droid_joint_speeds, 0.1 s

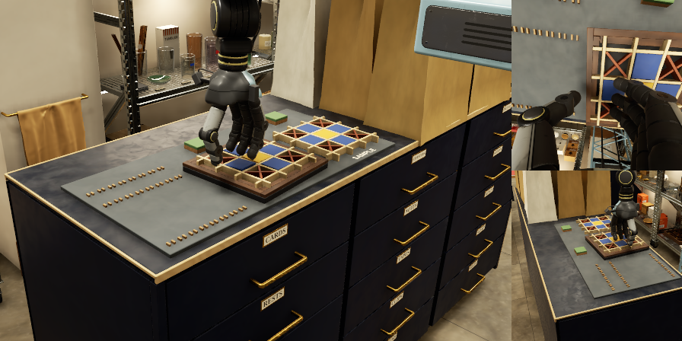R joints -24 56 -9 116 53 12 55, 588 159 89, 0 4 -100, 2 -100 -4, 54, tips 0 -41 175, 30 37 178, 0 37 178, -30 37 178. Torso joints 825. Base. Camera -177 997 574, 58 -70 -42, -76 -64 2

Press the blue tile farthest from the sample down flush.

[-0.05, 0.07, -0.11, -0.15, -0.06, 0.13, 0.07, 0.64, 0.000, 0.000, 0.000, 0.000, 0.000, 0.000, 0.000, 0.000, 0.000, 0.000, 0.000, 0.000, 0.000, 0.000, 0.000, 0.00]
